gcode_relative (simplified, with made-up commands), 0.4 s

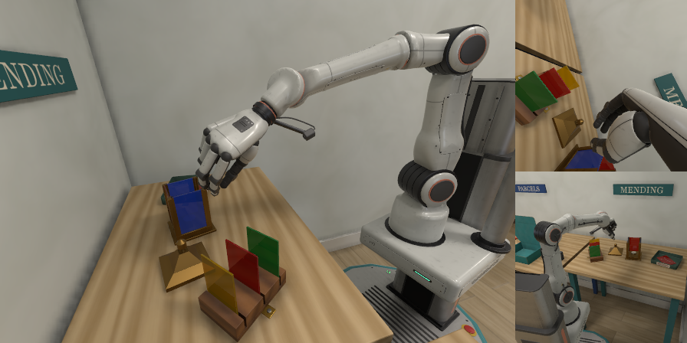R 646 -193 212, 32 -37 -87, 90 42 16, 20, tips 21 46 177, 33 87 178, 9 87 178, -14 57 94, -30 56 85. Camera 804 326 473, -42 -81 -40, -88 48 -5

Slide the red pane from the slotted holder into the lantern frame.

G91 G1 X8.3 Y93.5 Z-14.6 A-1.4 B2.7 C-1.3 S20.2
